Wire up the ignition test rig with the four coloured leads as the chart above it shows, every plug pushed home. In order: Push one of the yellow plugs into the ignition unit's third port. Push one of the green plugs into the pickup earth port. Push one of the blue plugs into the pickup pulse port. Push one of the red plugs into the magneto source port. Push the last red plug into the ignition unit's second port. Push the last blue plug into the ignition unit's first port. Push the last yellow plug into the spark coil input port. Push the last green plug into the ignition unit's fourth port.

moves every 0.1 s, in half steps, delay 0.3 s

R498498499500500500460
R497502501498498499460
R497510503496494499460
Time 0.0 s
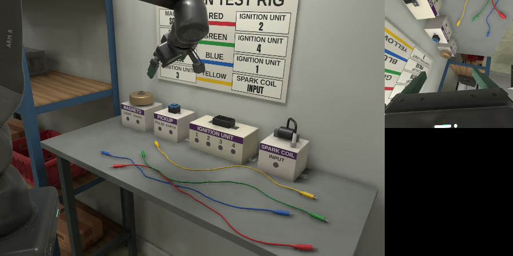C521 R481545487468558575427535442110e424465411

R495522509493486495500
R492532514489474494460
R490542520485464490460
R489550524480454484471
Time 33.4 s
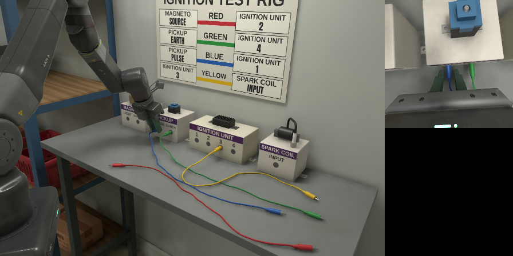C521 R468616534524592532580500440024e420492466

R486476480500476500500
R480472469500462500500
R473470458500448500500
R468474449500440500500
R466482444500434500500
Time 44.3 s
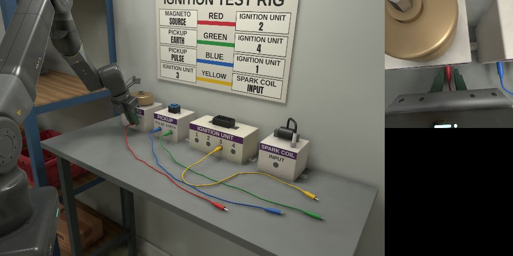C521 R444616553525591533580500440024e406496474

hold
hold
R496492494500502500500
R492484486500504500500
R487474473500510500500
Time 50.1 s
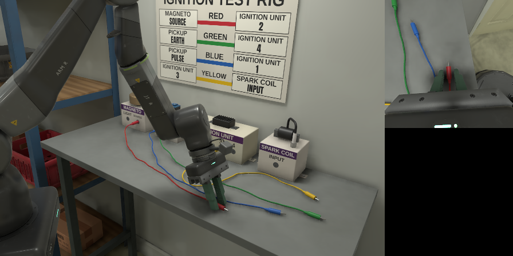C521 R520624424530591473434500425024e461490429

hold
hold
hold
hold
R498492499500496500500
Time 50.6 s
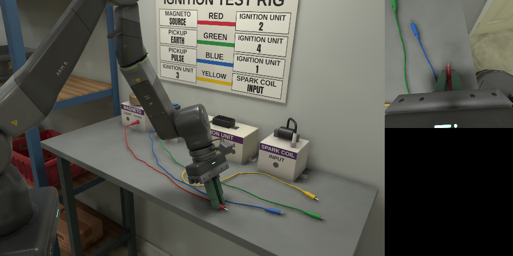C521 R520624424530591473433500425011e461490429

R497480501500492500500
R496460511500480500500
R492446527500468500500
R488440549500454500500
R483444568500444500500
R479458588500438500500
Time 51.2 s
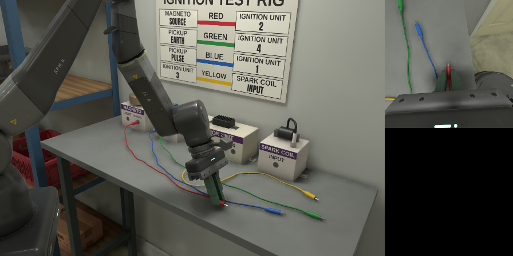C521 R519620425532591475439500421011e458487428

R476474602502436501500
R476488609502434501500
R474494608501434498500
R473498610501436498500
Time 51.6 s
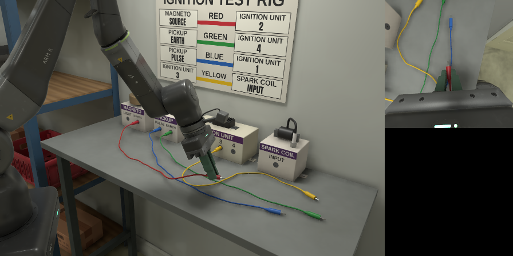C521 R516609439539591489475499403011e447479428

R475502610502436501500
R479508607502436501500
R481514600500438500500
R488522588498442499500
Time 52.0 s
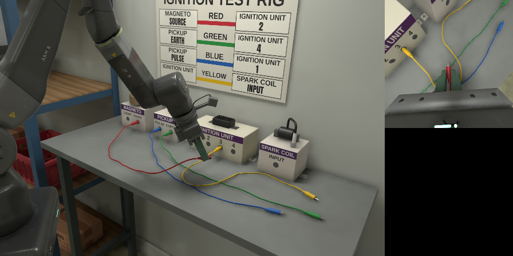C521 R511607463540591509523499403011e441479434

R498528574500450500500
R505526555502460501500
R507520539500470500500
R507512522500482500500
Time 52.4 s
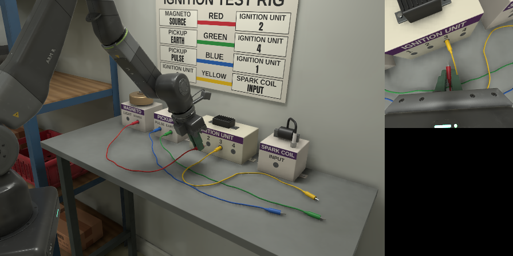C521 R508611485532591525563499422011e441483443

R505506510500490500500
hold
hold
R499498497
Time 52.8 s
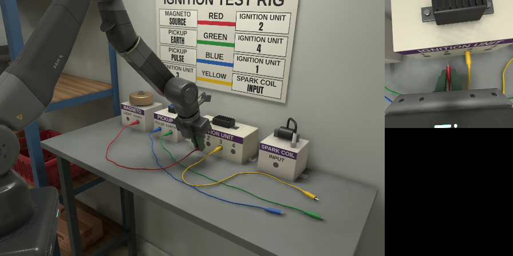C521 R509616495525591532579500439011e445488447

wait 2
R502496501
R503496503
R506496507
R507498509
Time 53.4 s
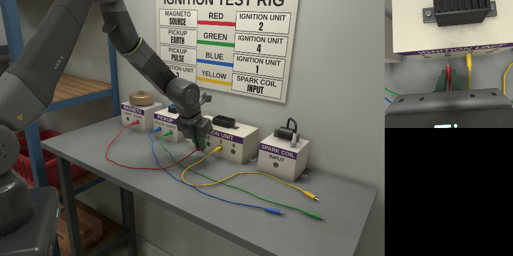C521 R510616495525591533580500440011e446489447

R507498509
R506498507
R506496507
R505498504
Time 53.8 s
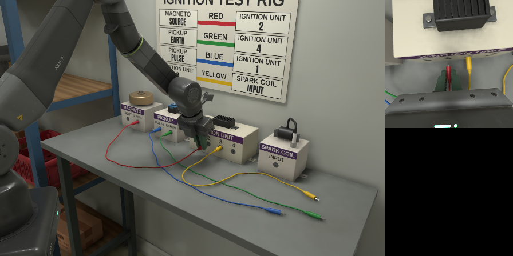C521 R511616497525591533580500440011e446490448

R503498503
hold
hold
R504498506
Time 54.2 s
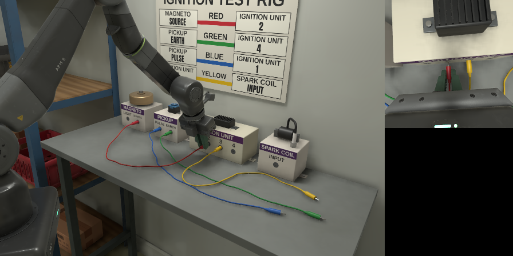C521 R512616498524592532580500440011e447491449

R507496509
R510496512503500497500
R513496518
R514496518
R516496521506500496500
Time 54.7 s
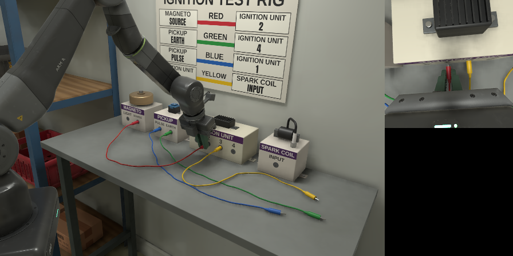C521 R512616499524592532580500440011e447491449

R519496524
R521496525
R521496525
hold
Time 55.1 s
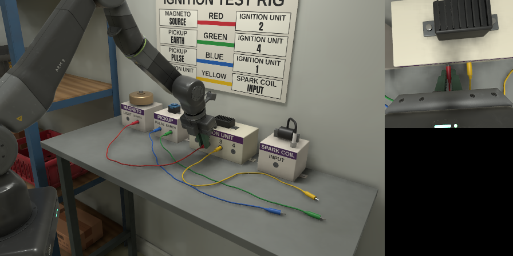C521 R513616499523592531580500440011e447492450

hold
hold
R521496525509500493500
R522496527
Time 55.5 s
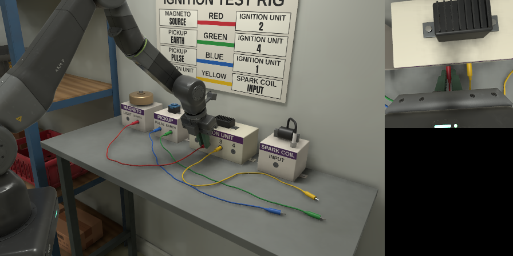C521 R513616500523592531580500440011e448492450

hold
hold
hold
R516496521
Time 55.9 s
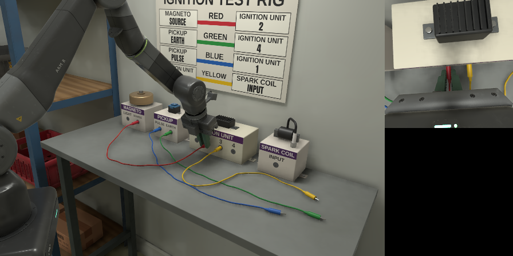C521 R513616500523592532580501440011e448492450

R513496516507500494500
R508496512504500495500
R504496506
R501498503503500497500
R499498497503500499500
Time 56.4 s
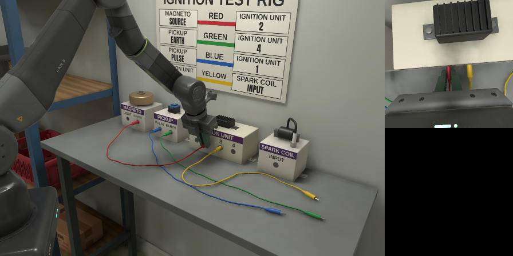C521 R514616500524592532580500440011e448492450

hold
hold
hold
R497496497
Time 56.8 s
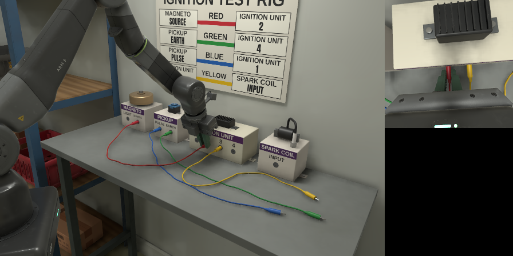C521 R514616500524591533580500440011e447492450

R498496495
hold
hold
R498496495500500500514
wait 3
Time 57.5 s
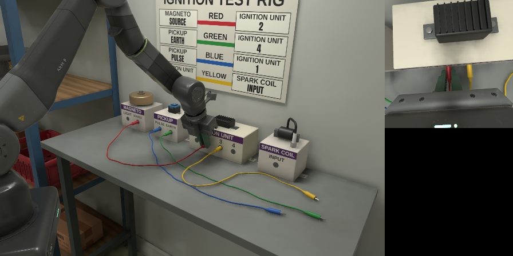C521 R514616500524591533580500440011e447491450

hold
hold
hold
hold
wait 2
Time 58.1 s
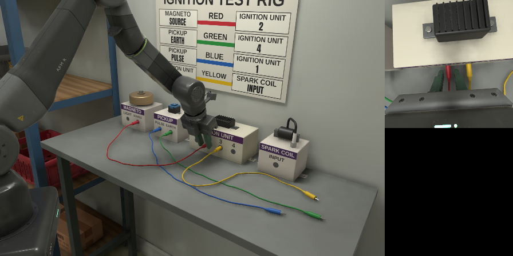C521 R513615500524591533580500440025e447491449

hold
R498498499
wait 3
R496492494500502500500
R492484486500506500500
R485474471500512500500
R481468454500520500500
R489468434500530500500
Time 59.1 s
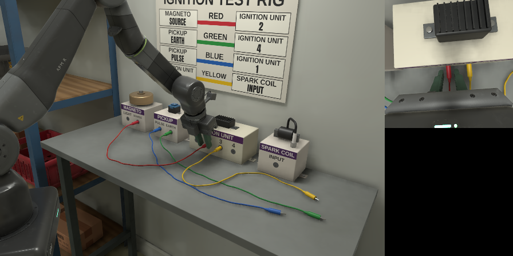C521 R513615500525591533580500440025e447491449

R501474417500538500500
R523484406500542500500
R541492402500542500500
R554496403500542500500
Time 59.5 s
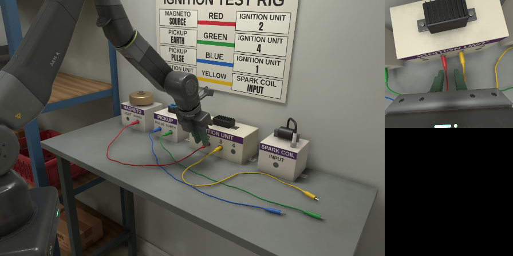C521 R510609491529591529570500429025e442485444

R558498404500542500500
R560498405498544499500
R563498406498544499500
R565498407500542500500
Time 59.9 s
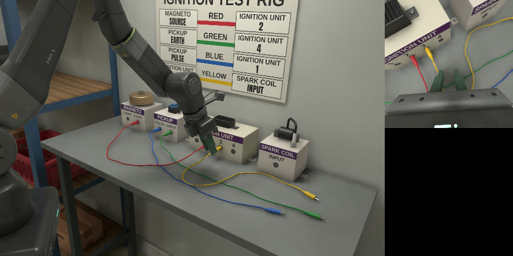C521 R518607471536591519545501411025e445482436

R565500407500542500500
R563502406498542499500
R564504409499542497500
R561510412501542498500
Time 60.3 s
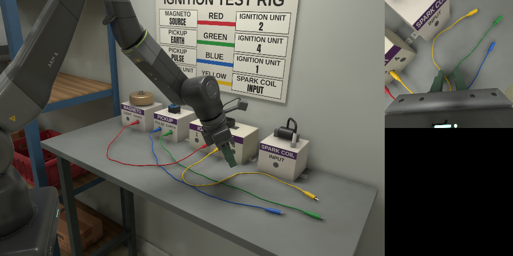C521 R532607451540592506514500401025e452483429

R555516418500540500500
R544522433500534500500
R532526450498526499500
R518522468498518499500
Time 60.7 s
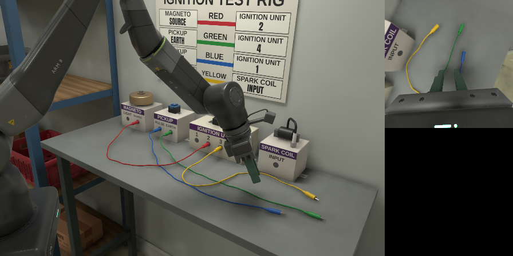C521 R546609431540592493482500402025e461488423

R510514485500510500500
R502506494
hold
R498498499
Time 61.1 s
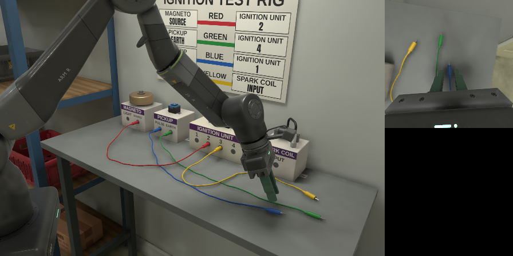C521 R554614420537592485463500407025e469494421

hold
R498500499
R497510501
R499522502
R499534502
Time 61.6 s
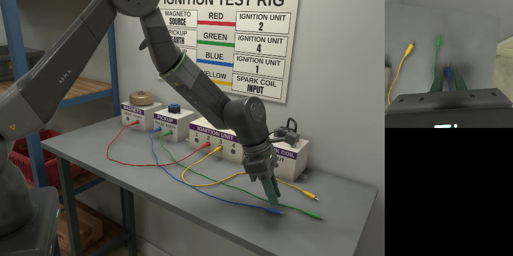C521 R554615419537592485461500408025e470495421

R499536502
R499528502
R498518499
R498508499
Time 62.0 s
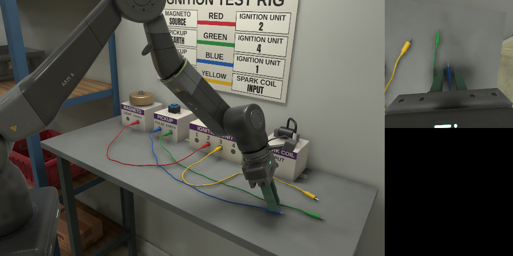C521 R554621419537592484461500408025e472498421

R498502499501502498500
hold
R498500499500500500476
hold
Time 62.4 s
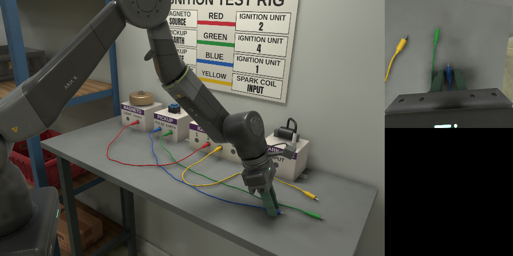C521 R555624419537592484461500408025e475500422

hold
hold
hold
hold
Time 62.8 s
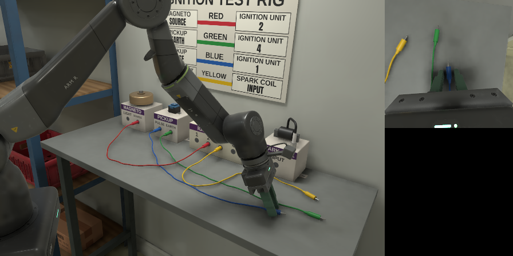C521 R555624419537592484461500408021e475500422

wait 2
R497492501500498500500
R497482503500496500500
R492464510500490500500
R485450518500482500500
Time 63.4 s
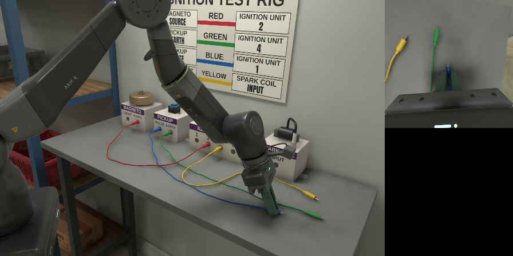C521 R554624419537592484461500408010e474500422

R470444534500476500500
R457446550500470500500
R447458567500464500500
R441472576500464500500
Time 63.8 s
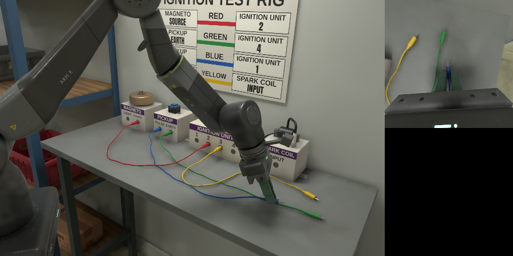C521 R552616422538592488470500405010e470495422

R435484582500464500500
R433490586500462500500
R433494586502462501500
R434496584502464501500
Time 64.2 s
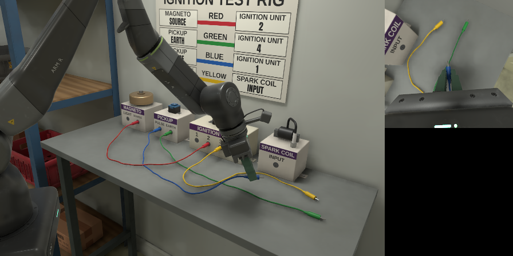C521 R541608437541591498496500400010e459487425

R434496584500464500500
R432498583500464500500
R433500586502462501500
R433502586501462503500
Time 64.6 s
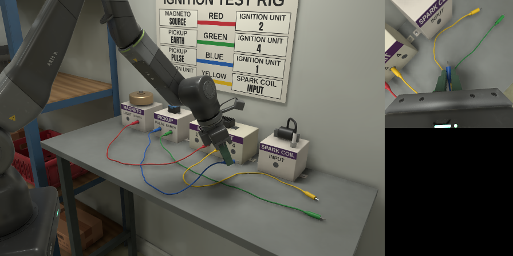C521 R527607456540591509523500403010e450482430

R433504586499464502500
R436504585500464500500
R441508582502464501500
R449514579502466501500
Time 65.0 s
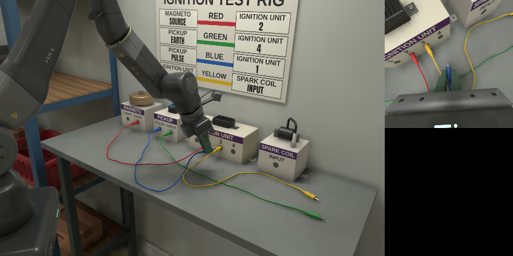C521 R513608475535592520549500413010e443481437

R460522571500470500500
R475526559500474500500
R489522545502480501500
R499518532502484501500
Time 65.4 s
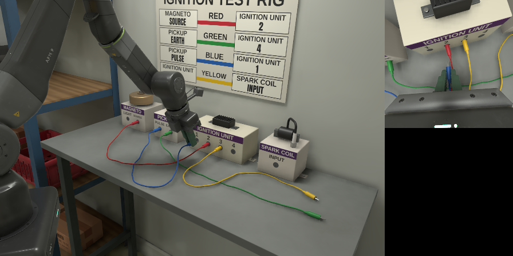C521 R501610493529592528570500428010e438482444

R504512519500490500500
R505506508500496500500
hold
hold
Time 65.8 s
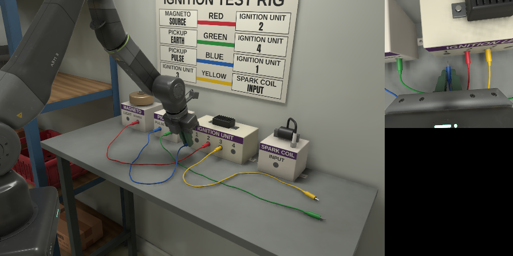C521 R499616502524592532579500439010e439487451

hold
hold
R502496501
R503496503
R506496507
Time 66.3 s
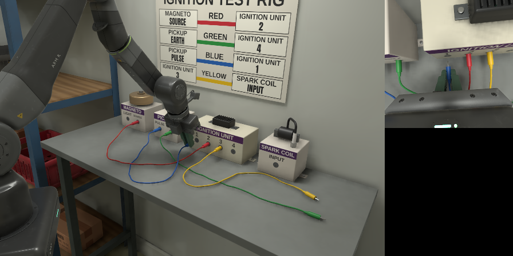C521 R500616503524592532580500440010e440488452

R506496507
R508496507
R506498507
R504498506
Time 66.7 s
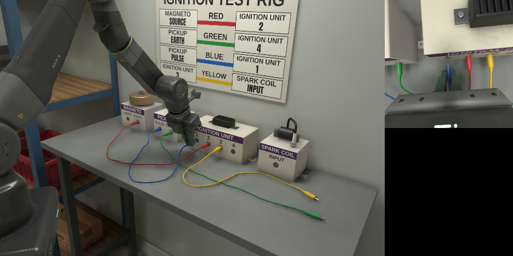C521 R501616504524592532580500440010e440489452

R504496506
hold
hold
hold
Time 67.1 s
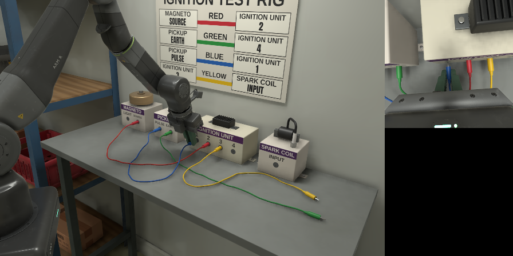C521 R502616506524592532580500440011e441490453

R504496506
R507496509503500497500
R510496512
R513496516
R513496516503500497500
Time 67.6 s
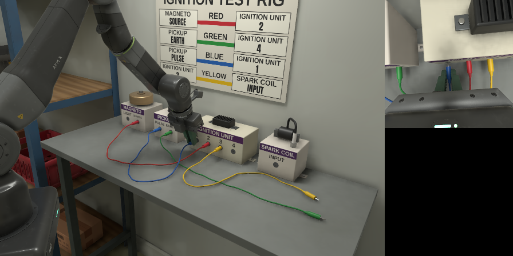C521 R502616506524592531580500440011e441490453

R516496521506500496500
R519496524
R521496525507500494500
R521496525
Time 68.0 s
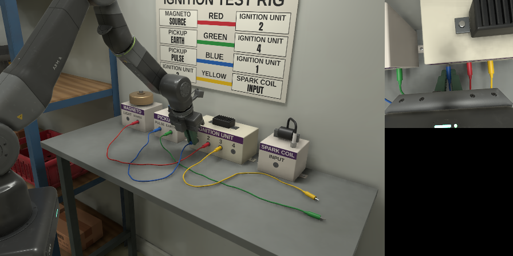C521 R503616507523592531580500440011e441491454

hold
hold
hold
R519496524
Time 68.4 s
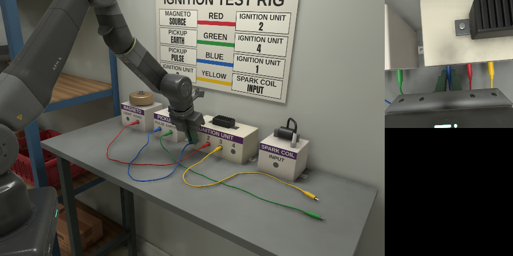C521 R503616508523592531580500440011e442491454

R522494527509498493500
hold
hold
R517494522507500494500
R513496518
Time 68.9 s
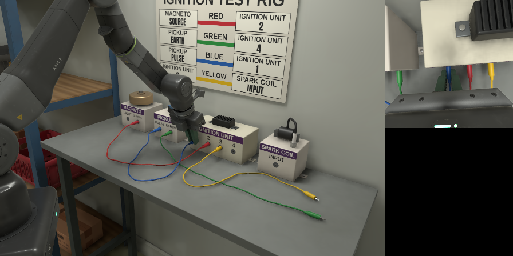C521 R504616508523592531580500440011e442492454

R508496512506500496500
R504496506503500497500
R502496501
R499496497503500499500
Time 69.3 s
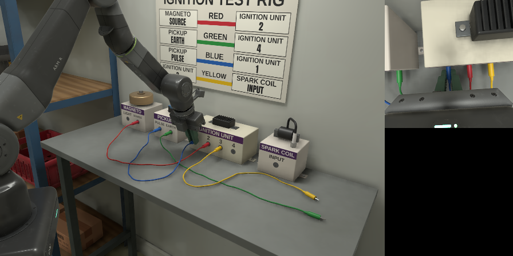C521 R504616508524592531580500440011e442491454

R497496497
hold
hold
R497496497500500500514
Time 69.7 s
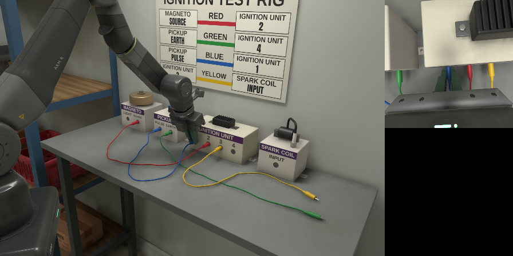C521 R504616508524592532580500440011e442491454

hold
hold
hold
hold
hold
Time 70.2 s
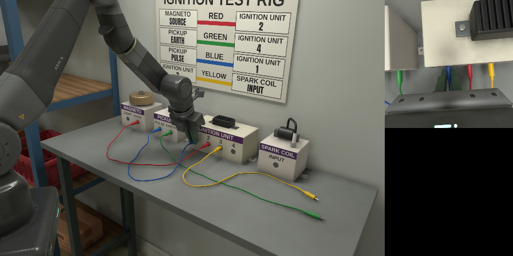C521 R504616508524592532580500440019e441491454

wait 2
R498490495500500500503
R498482489
R507472477
R518468464
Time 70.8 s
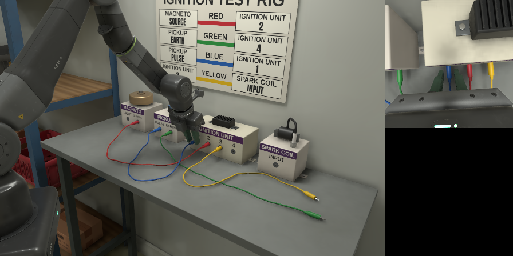C521 R503615508524592532580500440025e441491454

R539470448
R558476437500502500500
R576486430500510500500
R583492429500520500500
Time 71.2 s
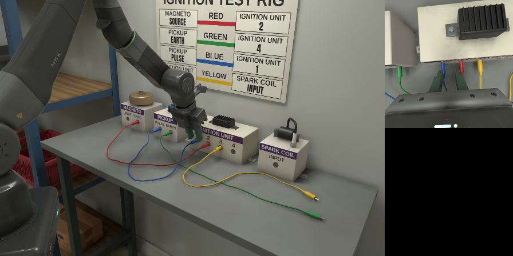C521 R506610502524592532580500440028e441487449

R586496426500534500500
R586498426501548503500
R585498428501558503500
R587498428501564503500
